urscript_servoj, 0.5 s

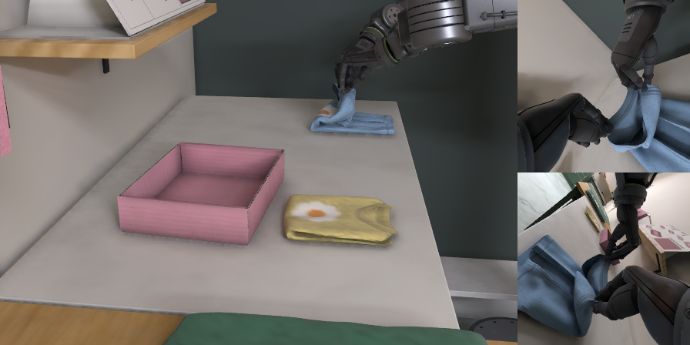R joints 74 52 -89 95 103 -30 -57, 574 -135 87, 38 13 -91, 16 96 21, 0, tips 13 32 105, 18 44 106, 5 44 106, -11 38 102, -23 40 91. L joints 83 22 -103 106 19 -70 88, 556 -25 103, 35 -2 -94, -90 27 -34, 0, tips 13 -41 103, 19 -44 106, 3 -43 107, -11 -39 102, -23 -39 92. Torso joints 694. Base. Camera 342 1315 429, 28 -89 -37, -95 -30 -1
servoj([1.2873, 0.8999, -1.5520, 1.6589, 1.7993, -0.5201, -0.9893]) # right
rq_move(255) # right
set_thumb([0.013, 0.032, 0.105]) # right
set_index([0.018, 0.044, 0.106]) # right
set_middle([0.005, 0.044, 0.106]) # right
set_ring([-0.011, 0.038, 0.102]) # right
set_little([-0.023, 0.040, 0.091]) # right
servoj([1.4418, 0.3828, -1.7981, 1.8570, 0.3317, -1.2175, 1.5300]) # left
rq_move(255) # left
set_thumb([0.013, -0.041, 0.103]) # left
set_index([0.019, -0.044, 0.106]) # left
set_middle([0.003, -0.043, 0.107]) # left
set_ring([-0.011, -0.039, 0.102]) # left
set_little([-0.023, -0.039, 0.092]) # left
set_torso([0.694])
set_base([0.000, 0.000, 0.0000])

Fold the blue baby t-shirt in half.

servoj([1.2551, 0.9426, -1.5591, 1.7275, 1.7216, -0.4084, -0.9909]) # right
set_thumb([0.019, 0.072, 0.080]) # right
set_index([0.015, 0.020, 0.093]) # right
set_middle([0.004, 0.032, 0.099]) # right
set_ring([-0.010, 0.038, 0.102]) # right
set_little([-0.023, 0.040, 0.092]) # right
servoj([1.4125, 0.3738, -1.8314, 1.9026, 0.1852, -1.2945, 1.5803]) # left
set_thumb([0.014, -0.056, 0.097]) # left
set_index([0.017, -0.030, 0.100]) # left
set_middle([0.004, -0.035, 0.102]) # left
set_base([0.000, 0.000, 0.0001])
